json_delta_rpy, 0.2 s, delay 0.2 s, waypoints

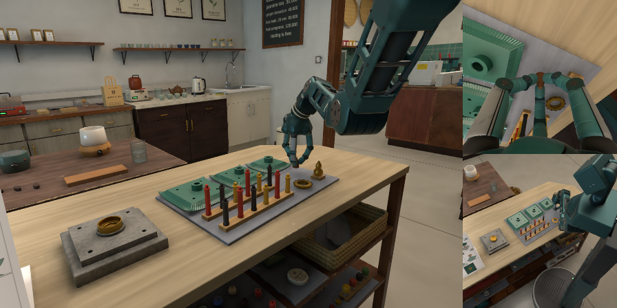R 328 -446 56, 0 0 -100, -86 51 0, 11, tips 0 -13 152, 13 7 152, -12 7 153. Base. Camera 164 429 360, 40 -87 -30, -91 -40 -4

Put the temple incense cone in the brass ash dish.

{"arm": {"position": {"x": 17.2, "y": 30.9, "z": 27.9}, "rotation": {"roll": -0.1, "pitch": 0.0, "yaw": -0.5}, "grip": 0.00, "thumb": {"thumb_x": 0.0, "thumb_y": 8.4, "thumb_z": -3.9}, "index": {"index_x": -11.3, "index_y": -6.6, "index_z": -6.1}, "middle": {"middle_x": 12.4, "middle_y": -6.6, "middle_z": -6.8}}, "base": {"forward": -0.2, "left": 0.0, "turn_left": 0.0}}
